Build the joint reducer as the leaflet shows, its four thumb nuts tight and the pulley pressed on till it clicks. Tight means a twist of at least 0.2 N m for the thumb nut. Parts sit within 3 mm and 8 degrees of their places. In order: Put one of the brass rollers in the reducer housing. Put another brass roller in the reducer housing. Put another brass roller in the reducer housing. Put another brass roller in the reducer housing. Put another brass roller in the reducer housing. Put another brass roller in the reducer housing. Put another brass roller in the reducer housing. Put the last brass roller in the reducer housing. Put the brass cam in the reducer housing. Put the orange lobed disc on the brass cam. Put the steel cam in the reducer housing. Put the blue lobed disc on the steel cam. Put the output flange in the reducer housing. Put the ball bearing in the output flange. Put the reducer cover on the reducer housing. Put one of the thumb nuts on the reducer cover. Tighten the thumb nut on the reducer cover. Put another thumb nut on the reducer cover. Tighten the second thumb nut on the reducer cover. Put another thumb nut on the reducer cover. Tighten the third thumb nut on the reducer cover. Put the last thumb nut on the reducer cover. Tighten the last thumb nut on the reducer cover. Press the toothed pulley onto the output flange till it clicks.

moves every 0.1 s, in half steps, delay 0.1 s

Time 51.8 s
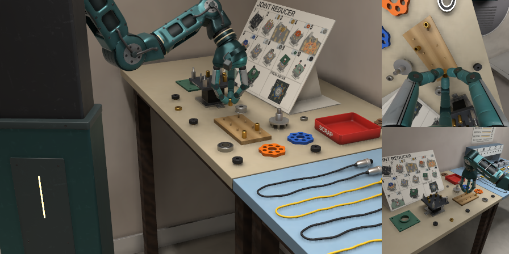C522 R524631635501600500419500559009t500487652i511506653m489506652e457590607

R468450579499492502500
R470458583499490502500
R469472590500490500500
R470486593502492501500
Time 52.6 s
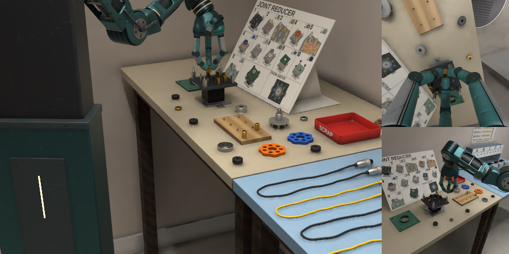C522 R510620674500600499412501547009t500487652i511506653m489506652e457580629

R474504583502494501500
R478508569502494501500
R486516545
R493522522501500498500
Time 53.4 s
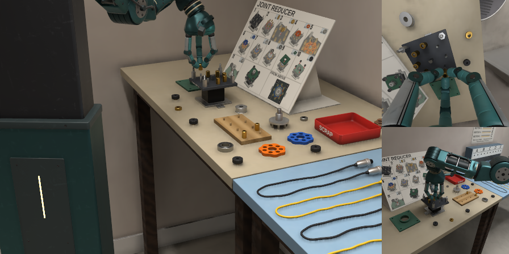C522 R504624692500600500410500544009t500487652i511506653m489506652e456570642

R500500500i496497498m503497498
R500508500
R500516500
R500514500
R500510500
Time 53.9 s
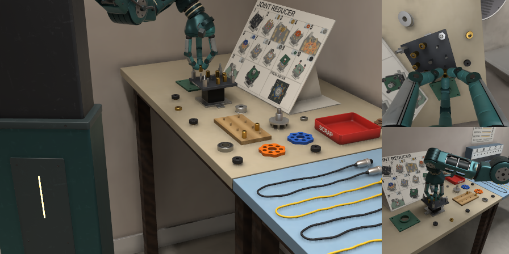C522 R504625692500600500410500544009t500487652i511506653m489506652e456570642

R500512500
R500514500
R500512500t500504498i497497498m503497499
R500512500
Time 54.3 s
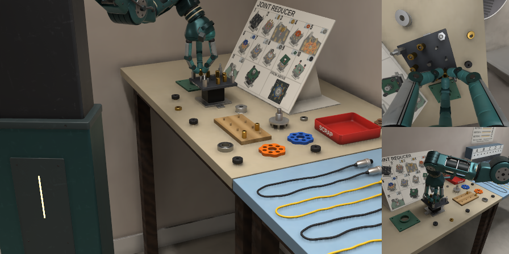C522 R504628692500600500410500544009t500487652i511506653m489506652e456570642

R500514500
R500514500
hold
hold
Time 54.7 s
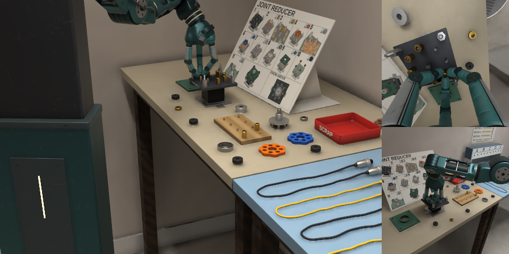C522 R504631692500600500410500544009t500487652i511506653m489506653e457570642

hold
hold
Rt500501499i498498499m502498499
R500500500t500500501i499500500m501500500
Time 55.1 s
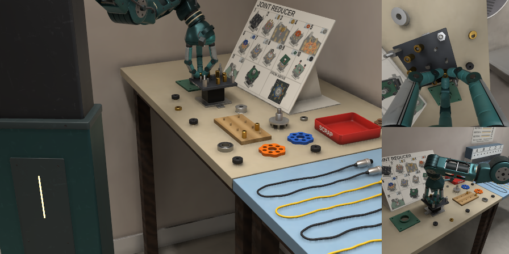C522 R504631692500600500410500544009t500487652i511507653m489506653e457570642

R500498500t500499500i501501500m499501500
R500496500t500499500i502501500m498501500
R500490500t500498500i502501500m498501500
R500482500t500497500i503501500m497502500
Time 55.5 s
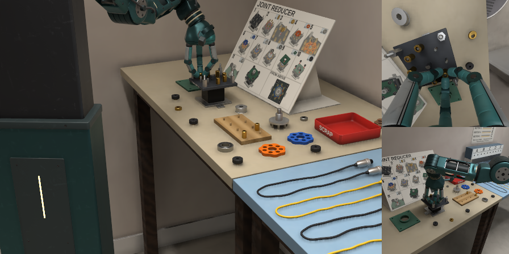C522 R504631692500600500410500544012t500486653i512507653m488507653e456570642

R500476500t500497500i504502500m496502500
R504472495
R515474476t500498500
R527478455500502500500t500499500
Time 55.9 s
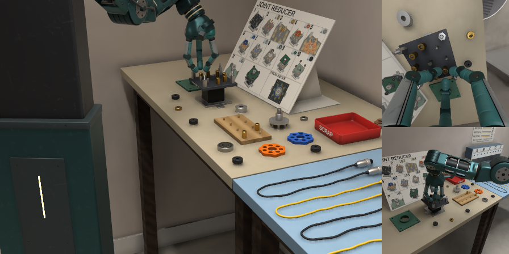C522 R504627692500600500410500544019t500483653i515509653m485509653e457570642

R541482436502506501500
R549486422500508500500
R554488416500510500500
R553490414500510500500
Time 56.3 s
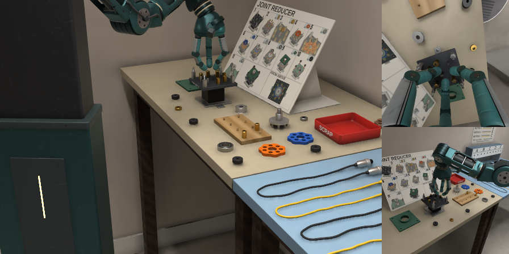C522 R513622679500600500412500547021t500481653i517510653m483510653e460576634

R551498413500510500500i499500500
R548508411497510500500
R545518411497510500500
R541526410500512500500
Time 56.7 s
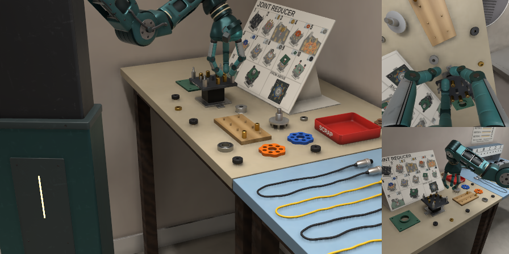C522 R524621660500600500416500554021t500481653i516509653m483510653e464580624

R538530411500512500500
R538530411498510499500
R537532412498510499500
R537532412500510500500
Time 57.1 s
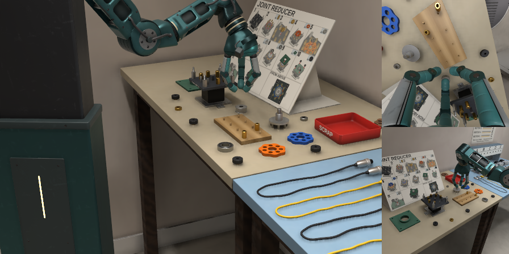C522 R533628640500600500420500561021t500481653i516509653m483510653e466584614

R533532420500510500500
R528530433500508497500
R519530459
R507528480498500499500
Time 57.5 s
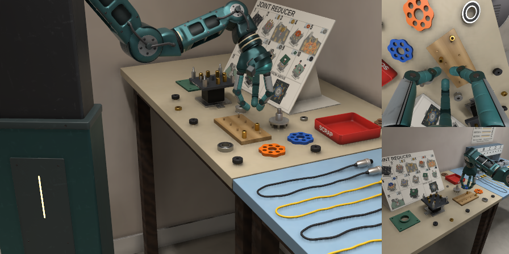C522 R540635622500600500425500566021t500481653i516509653m483510653e468585606

R502518494
hold
hold
hold
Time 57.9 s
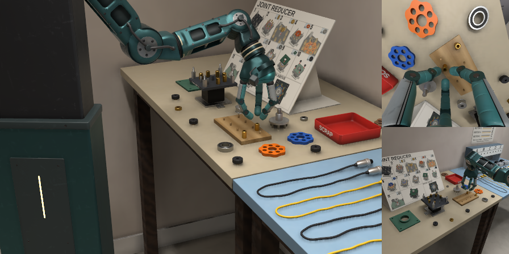C522 R542639620500600500425500566021t500481653i516509653m483510653e468586605

R500510500
R500522500
R500524500
R500520500
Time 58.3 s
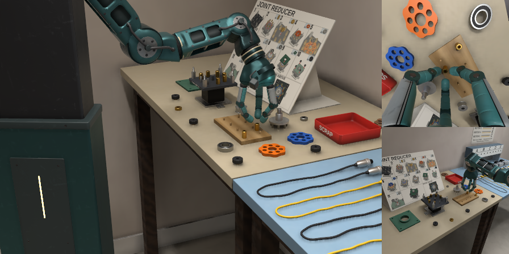C522 R542642620500600500425500566021t500481653i516509653m483510653e468586605

R500518500
R500514500
R500508500
hold
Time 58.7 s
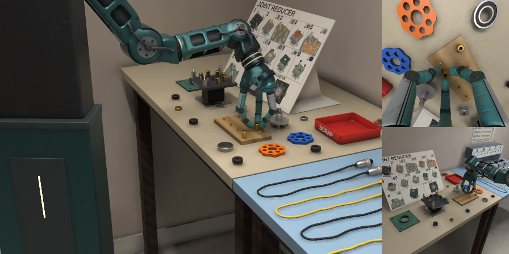C522 R542645620500600500425500566021t500481653i516509653m483510653e468586605

hold
R500500500502498501500t500503500i497498500m504498500
Rt500505500i495497500m506497500
R500500500500500500500t500505500i495497499m506497499
R500500500t500505500i494497499m506496499
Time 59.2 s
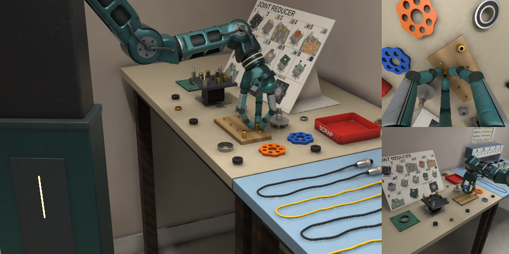C522 R542646620500600500424500565016t500484653i514508653m486508653e468586604

Rt500505500i495497500m506497500
Rt500503498i496498498m504498498
Rt500503497i495497496m505497496
Ri495497496
